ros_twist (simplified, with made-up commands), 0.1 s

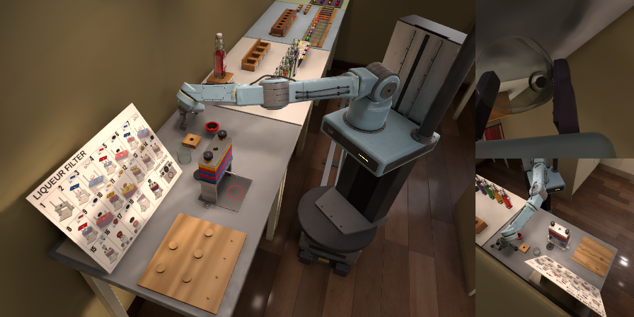R 661 -453 886, -2 -61 -79, 96 -22 15, 54. Base. Camera 1024 636 1689, -37 -62 -69, -87 50 1

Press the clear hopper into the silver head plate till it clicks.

twist: {linear: {x: -0.008, y: 0.048, z: 0.077}, angular: {x: 0.03, y: -0.17, z: -0.04}}
gripper: {position: 0.049}
cmd_vel: {linear: {x: 0.000, y: 0.000}, angular: {z: 0.00}}
